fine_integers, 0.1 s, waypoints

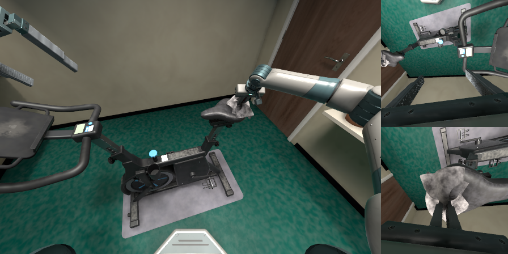R 787 -292 1011, 47 -3 -88, 6 100 0, 10. L 506 398 1326, 45 -12 -88, -18 96 -22, 128. Base. Head 0 47. Camera 133 2 1507, 68 0 -73, 0 -100 0
78718,-29211,101051,736,26462,-230,1007,50638,39766,132568,-3135,26602,-2455,12800,0,0,0,-4,8196

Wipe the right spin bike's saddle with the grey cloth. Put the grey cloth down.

77720,-25211,100051,814,26479,-240,625,50838,39566,132568,-3136,26617,-2458,12800,11,-15,6,-8,8196
